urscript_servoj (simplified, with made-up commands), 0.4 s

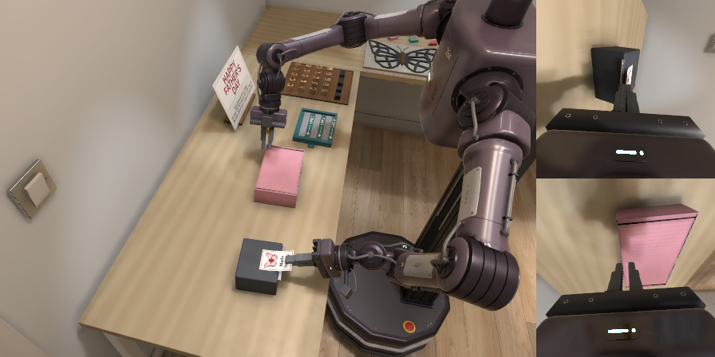R joints 66 21 -73 65 -76 -9 36, 555 -39 119, -1 31 -95, -100 -2 0, 10. L joints 33 75 -114 110 66 -23 -27, 411 352 91, 93 3 -38, 38 1 93, 0. Torso joints 795. Base. Camera 389 851 939, 12 -67 -74, -98 -20 2
right: servoj([1.1565, 0.3592, -1.2718, 1.1401, -1.3297, -0.1619, 0.6320])
right: rq_move(232)
left: servoj([0.5791, 1.3073, -1.9854, 1.9199, 1.1536, -0.4062, -0.4705])
left: rq_move(255)
set_torso([0.795])
set_base([0.000, 0.000, 0.0000])

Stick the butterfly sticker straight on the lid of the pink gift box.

right: servoj([1.1562, 0.3590, -1.2719, 1.1387, -1.3292, -0.1616, 0.6310])
left: servoj([0.5914, 1.4586, -1.9642, 2.1828, 1.1523, -0.4247, -0.6098])
left: rq_move(254)
set_base([0.000, 0.000, -0.0001])
